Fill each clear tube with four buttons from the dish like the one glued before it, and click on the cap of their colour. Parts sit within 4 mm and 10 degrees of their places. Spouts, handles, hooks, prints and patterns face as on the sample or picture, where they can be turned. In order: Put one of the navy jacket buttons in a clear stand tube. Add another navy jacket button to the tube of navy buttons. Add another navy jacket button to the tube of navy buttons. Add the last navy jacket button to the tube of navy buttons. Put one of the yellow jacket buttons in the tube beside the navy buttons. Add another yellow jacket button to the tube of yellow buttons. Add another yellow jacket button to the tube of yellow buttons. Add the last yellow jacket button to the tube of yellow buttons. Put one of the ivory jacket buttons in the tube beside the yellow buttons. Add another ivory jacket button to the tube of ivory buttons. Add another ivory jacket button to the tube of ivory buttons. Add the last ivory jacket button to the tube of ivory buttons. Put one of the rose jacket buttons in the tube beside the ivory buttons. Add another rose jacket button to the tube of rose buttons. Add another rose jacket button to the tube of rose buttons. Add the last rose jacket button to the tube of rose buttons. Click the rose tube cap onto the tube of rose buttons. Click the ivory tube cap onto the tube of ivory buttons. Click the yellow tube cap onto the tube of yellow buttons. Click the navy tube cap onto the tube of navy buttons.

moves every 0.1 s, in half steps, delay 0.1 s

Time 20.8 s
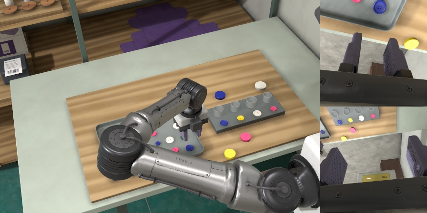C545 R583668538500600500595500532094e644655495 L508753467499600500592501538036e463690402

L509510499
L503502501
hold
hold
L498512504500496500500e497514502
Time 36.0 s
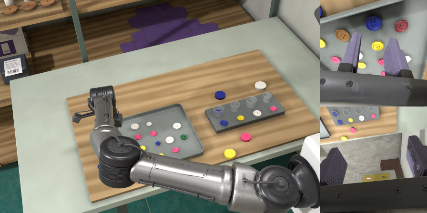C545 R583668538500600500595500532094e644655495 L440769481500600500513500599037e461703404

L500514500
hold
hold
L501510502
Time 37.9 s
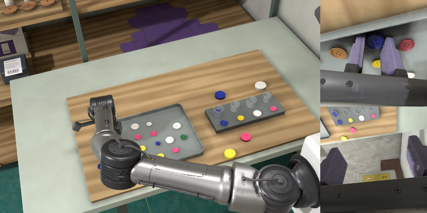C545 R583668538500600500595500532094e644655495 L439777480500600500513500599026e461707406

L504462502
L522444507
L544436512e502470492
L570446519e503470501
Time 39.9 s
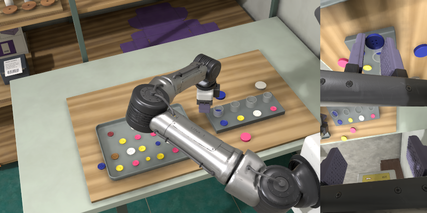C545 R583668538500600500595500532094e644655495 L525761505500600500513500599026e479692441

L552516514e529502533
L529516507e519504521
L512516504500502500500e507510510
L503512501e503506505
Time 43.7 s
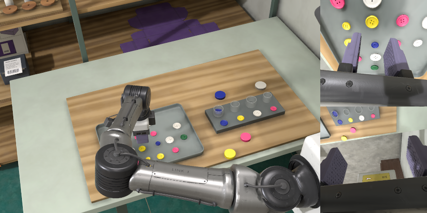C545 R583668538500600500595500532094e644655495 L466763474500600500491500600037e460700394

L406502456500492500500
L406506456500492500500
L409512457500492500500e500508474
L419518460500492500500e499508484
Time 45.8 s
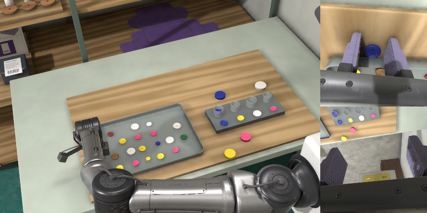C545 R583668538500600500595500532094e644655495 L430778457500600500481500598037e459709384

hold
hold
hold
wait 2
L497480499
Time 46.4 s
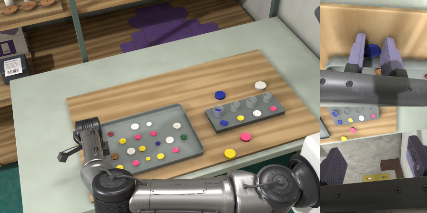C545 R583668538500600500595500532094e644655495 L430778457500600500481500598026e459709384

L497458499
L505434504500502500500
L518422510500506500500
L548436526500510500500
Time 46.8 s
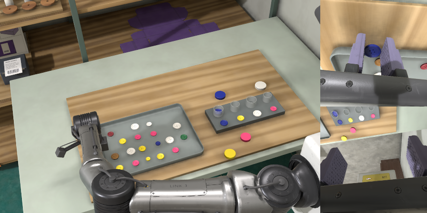C545 R583668538500600500595500532094e644655495 L431770457500600500481500598026e459707382

L579460539499512498500e501484516
L596480547499512498500e502480528
L598494550500512500500
L598500550500512500500
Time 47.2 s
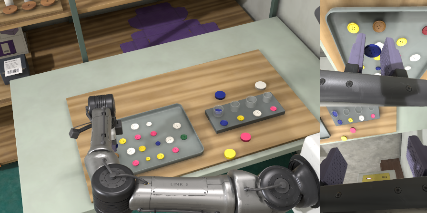C545 R583668538500600500595500532094e644655495 L445760465500600500489500599026e459704385

L598502550499514498500
L597500549501514497500
L597502549502512499500e509484557
L598500550500512500500e514478568
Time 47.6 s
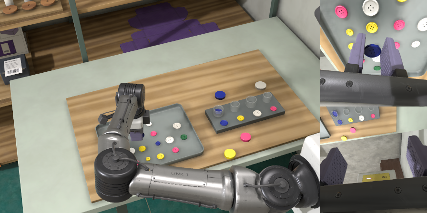C545 R583668538500600500595500532094e644655495 L467760476500600500499500600026e460702395

L598500550500512500500e517484573
L598500550502514499500e520484571
L597502549502514499500
L597502549500512500500
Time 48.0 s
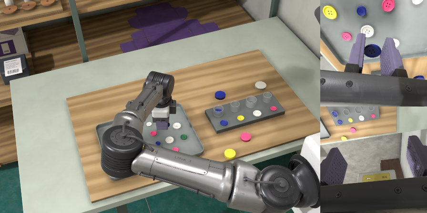C545 R583668538500600500595500532094e644655495 L488760487500600500509500600026e463697411

L597500549499512498500
L598500550500514500500e540490582
L597502549500512500500e546486580
L594506548500512500500
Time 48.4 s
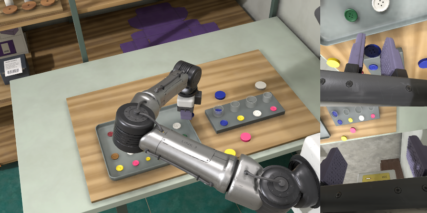C545 R583668538500600500595500532094e644655495 L507760496500600500517500599026e471695428

L587508545502512499500
L572512536502510499500
L554516527500508500500
L532518515
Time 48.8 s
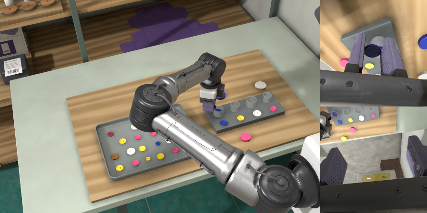C545 R583668538500600500595500532094e644655495 L528762507500600500527500596026e481695444

L514518507
L503514501
L500510500
hold
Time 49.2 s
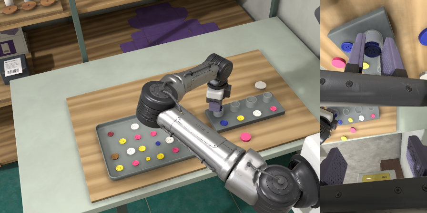C545 R583668538500600500595500532094e644655495 L533765509500600500528500596026e484698448

hold
hold
L500500500500500500511
hold
hold
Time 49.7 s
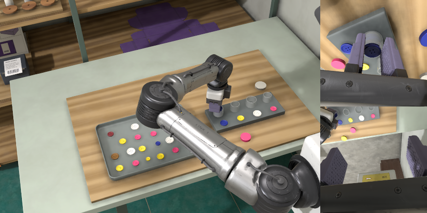C545 R583668538500600500595500532094e644655495 L533766509500600500528500596026e484698448

hold
hold
hold
hold
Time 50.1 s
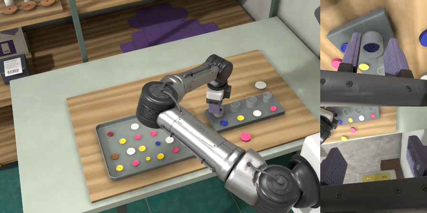C545 R583668538500600500595500532094e644655495 L533766509500600500528500596037e484698448

hold
L490488492500508500497
L478476481500518500500e481482474
L455478460500526500500e464484452
L435488442500534500500e449492430
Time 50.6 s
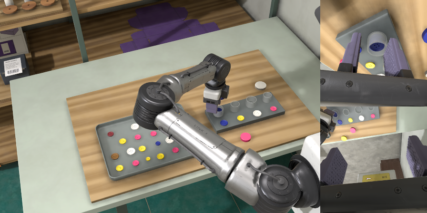C545 R583668538500600500595500532094e644655495 L531764508500600500535500594037e482696445

L422496429499538498500
L417498425499538498500
L415502426498538501500
L417504428498538501500
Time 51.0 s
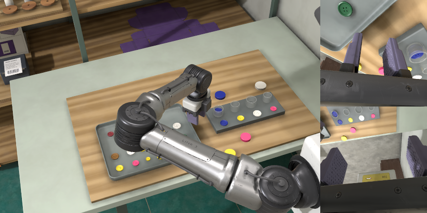C545 R583668538500600500595500532094e644656495 L512762491500600500561500579034e470697427

L418504427500538500500e463512400
L418506427500538500500e469512398
L420512430500538500500e475516401
L425518434500536500500
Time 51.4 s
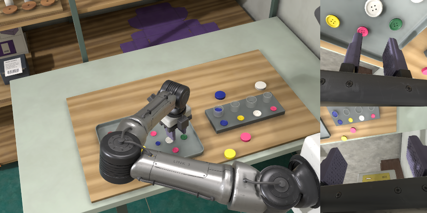C545 R583668538500600500595500532094e644655495 L494763475500600500581500558034e462700405

L441528448498530501500
L460536464498522501500
L479534483
L492526496
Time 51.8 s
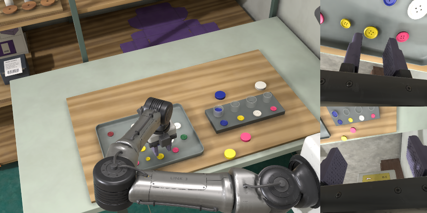C545 R583668538500600500595500532094e644655495 L484769466500600500591500542034e459705390

L498514501
L501504502
hold
hold
L500512500
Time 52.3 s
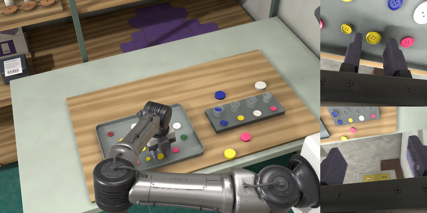C545 R583668538500600500595500532094e644655495 L483772465500600500591500541034e459706390

L500522500
L500524500
L500518500
L500510500
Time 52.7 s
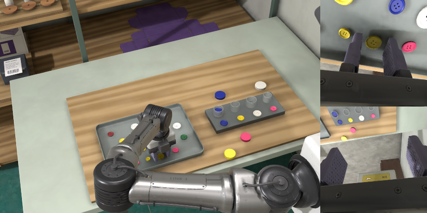C545 R583668538500600500595500532094e644655495 L483776465500600500591500541034e459707390

hold
hold
L500500500500502500466
hold
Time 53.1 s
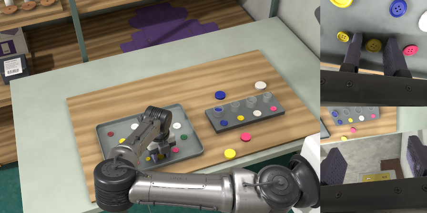C545 R583668538500600500595500532094e644655495 L483777465500600500591500541034e459707391

L500500500500500500500
hold
hold
hold
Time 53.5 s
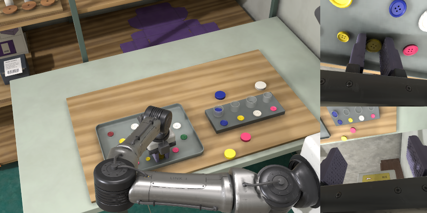C545 R583668538500600500595500532094e644655495 L483777465500600500591500541024e459707391

hold
hold
L500482500500498500500
L504460502500496500500
L520442516500492500500
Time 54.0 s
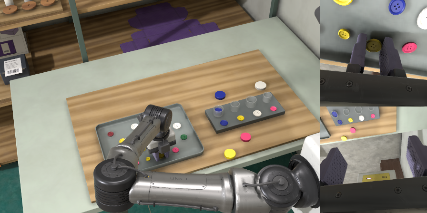C545 R583668538500600500595500532094e644655495 L483775465500600500591500541023e459707390

L541434530500490500500e505468533
L564448546500490500500
L579466558500490500500
L589484561500490500500
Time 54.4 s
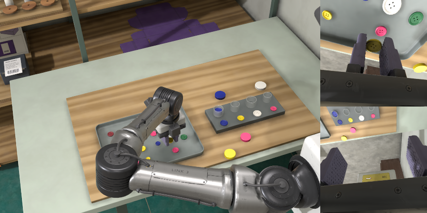C545 R583668538500600500595500532094e644656495 L493763473500600500588500548023e460701397

L590494563500490500500
L590498563500488500500e536480601
L590498563502488499500e543478598
L590498563502490499500
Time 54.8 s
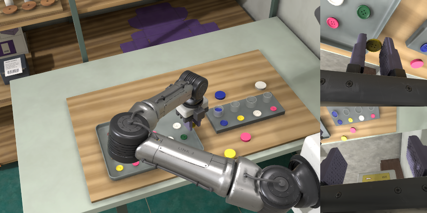C545 R583668538500600500595500532094e644655495 L513761486499600500583501555023e466697419

L589500561499490498500
L589498561500490500500
L587498562502490499500
L586502561502490499500e565496577
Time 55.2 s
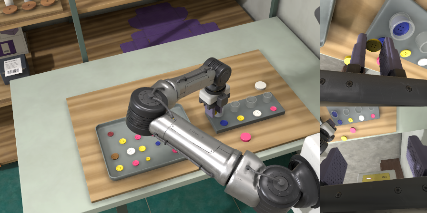C545 R583668538500600500595500532094e644655495 L530761498500600499579501561023e478695439

L581506557500490500500e565498570
L564510546500492500500e555504555
L548514533502494499500
L528518520
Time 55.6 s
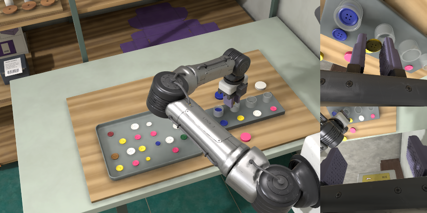C545 R583668538500600500595500532094e644655495 L548762512500600500574500567023e491695454

L513518508
L504514502500500500500
L500510500
hold
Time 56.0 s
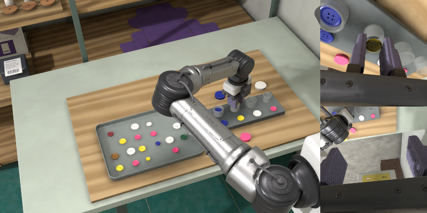C545 R583668538500600500595500532094e644655495 L551765513500600500574500567023e495698458

hold
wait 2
L499500503
hold
L500500500
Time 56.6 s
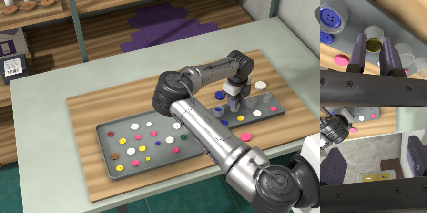C545 R583668538500600500595500532094e644655495 L551766513500600500574500567023e495698458

hold
hold
L500500500500500500511
hold
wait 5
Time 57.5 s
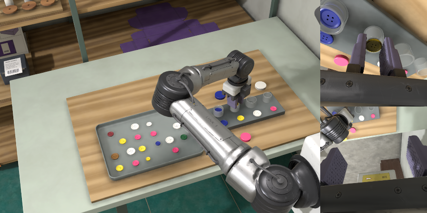C545 R583668538500600500595500532094e644655495 L551766514500600500574500567023e495698458

hold
hold
hold
hold
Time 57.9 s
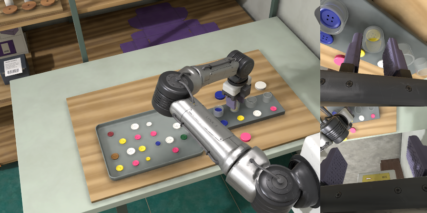C545 R583668538500600500595500532094e644655495 L551766514500600500574500567034e495698458

L489488495500498500500
L475476488500494500500
L445478474500490500500
L420486462500488500500e444484444
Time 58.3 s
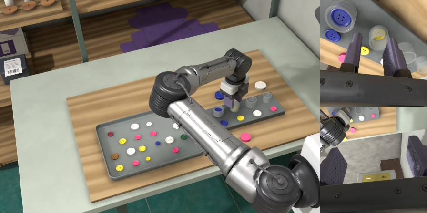C545 R583668538500600500595500532094e644655495 L547763512500600500572500569034e493697456

L404494453500486500500
L400498451500486500500
L400502451498486501500
L401502452498486501500
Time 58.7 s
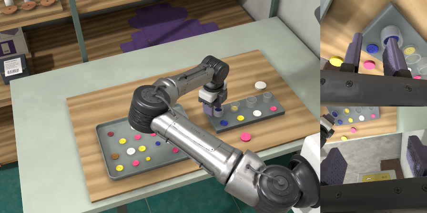C545 R583668538500600500595500532094e644655495 L526762502500600501564499576034e479695441

L400504454500486500500e450504418
L399504452500486500500e455502414
L400502451500486500500
L400502451498488501500
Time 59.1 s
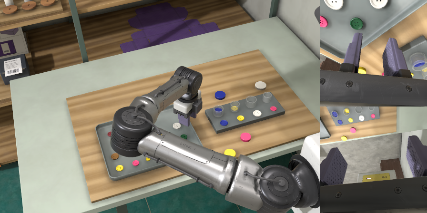C545 R583668538500600500595500532094e644655495 L504762491500600500556499583034e468696423

L399504452498486501500
L400506454500486500500
L404510453500486500500e483512430
L411516456500488500500
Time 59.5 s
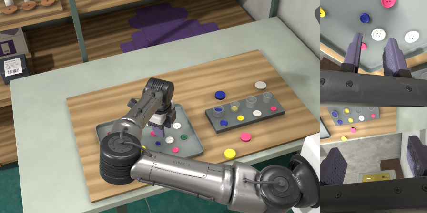C545 R583668538500600500595500532094e644655495 L483763480500600500547500588034e461700405

L427526466500490500500
L449536476498492501500
L475534488
L493526497501498502500
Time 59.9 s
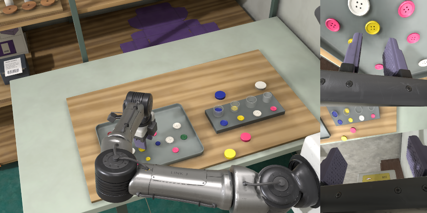C545 R583668538500600500595500532094e644655495 L469770474500600500541500591034e459704395

L500514500
L500506500
hold
hold
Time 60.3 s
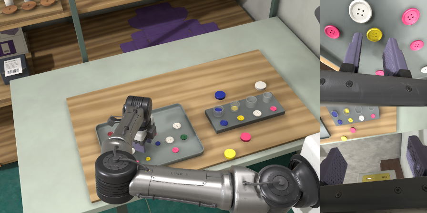C545 R583668538500600500595500532094e644655495 L468772473500600500541500591034e459705395

L501510502
L500522500
L500524500
L500518500
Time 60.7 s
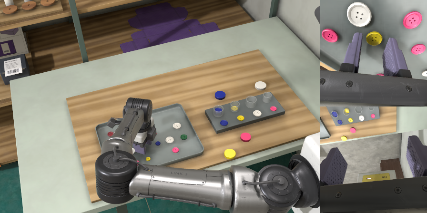C545 R583668538500600500595500532094e644655495 L468775474500600500540500591034e459706395

hold
L500502500
L501500502500500500466
hold
L500500500
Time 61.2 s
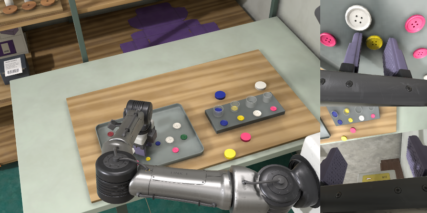C545 R583668538500600500595500532094e644655495 L468777474500600500541500591034e459707396

hold
hold
hold
hold
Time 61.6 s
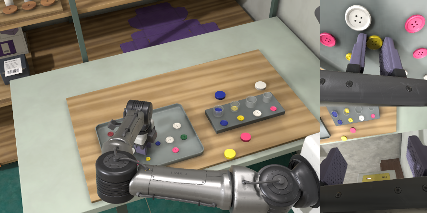C545 R583668538500600500595500532094e644655495 L468777474500600500541500591023e459707396

hold
L500482500
L501460502
L508436504500508500500e501476494
L523424509500516500500e503470505
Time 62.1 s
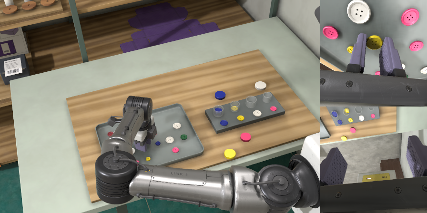C545 R583668538500600500595500532094e644655495 L468773474500600500541500591023e459706395

L553438525500526500500
L583464539499532498500
L597484546499536498500
L600494546500536500500e520478573
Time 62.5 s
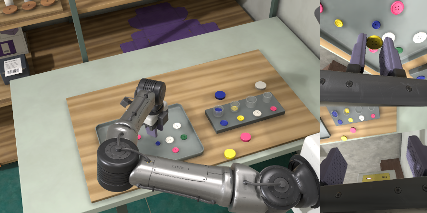C545 R583668538500600500595500532094e644655495 L482760480500600500559500581023e461700400

L597500546500536500500
L597500546500536500500
L599502545500534500500
L599502545500534500500
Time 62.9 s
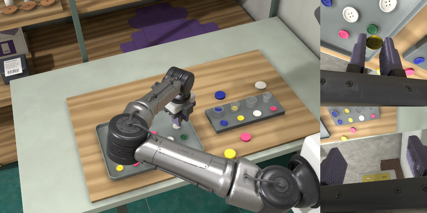C545 R583668538500600500595500532094e644655495 L501760489500600500577500564023e466697417

L597502546502536499500e545488583
L599500548502536499500
L597500546500536500500
L599502545499536498500
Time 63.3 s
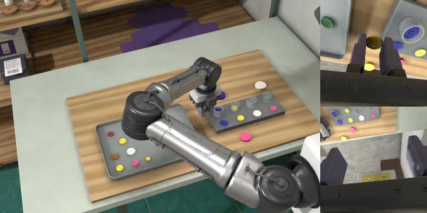C545 R583668538500600500595500532094e644655495 L522760499500600500591500542023e475695435

L595506543499536498500
L587508541502534499500e560502566
L573514534502528499500
L553516525500520500500
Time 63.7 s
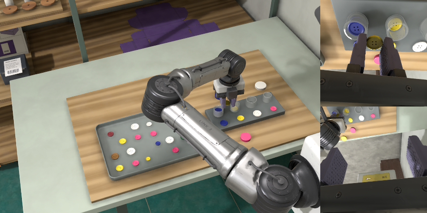C545 R583668538500600500595500532094e644655495 L545761509500600500599500513023e488696451

L530518513500510500500
L513518506
L504514502
L500510500
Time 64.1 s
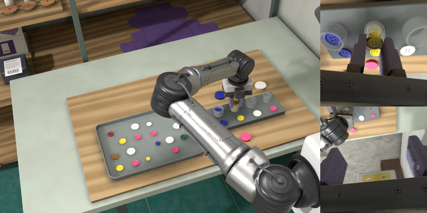C545 R583668538500600500595500532094e644655495 L551765512500600500600500507023e494698457

hold
hold
hold
L500500500500500500511
hold
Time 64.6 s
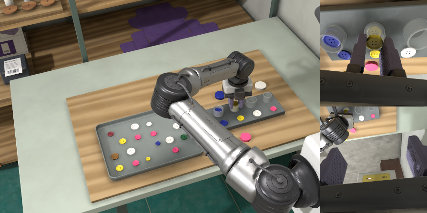C545 R583668538500600500595500532094e644655495 L551766512500600500600500507023e494699457

hold
hold
hold
hold
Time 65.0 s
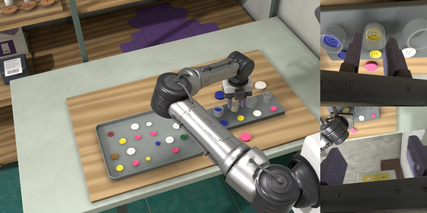C545 R583668538500600500595500532094e644655495 L551766512500600500600500507034e494699457

hold
hold
L492488498
L477476494500496500500
L448478486500494500500
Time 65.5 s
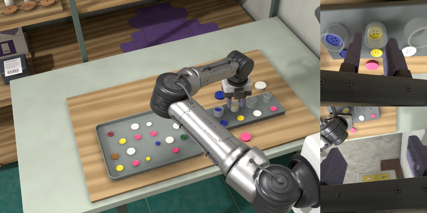C545 R583668538500600500595500532094e644655495 L550765512500600500600500507034e493698457

L424486479500494500500e452488453
L409494474500492500500e445492443
L402498471500492500500e445498438
L400500472500494500500
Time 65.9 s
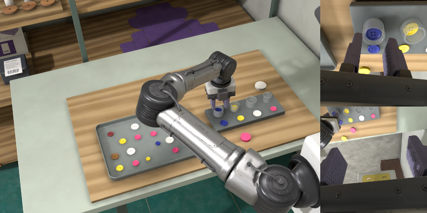C545 R583668538500600500595500532094e644655495 L533762507500600500599500513034e484696447

L400502472500494500500
L402502471498492501500
L402502471498492501500e463506440
L400502472500492500500e466502438
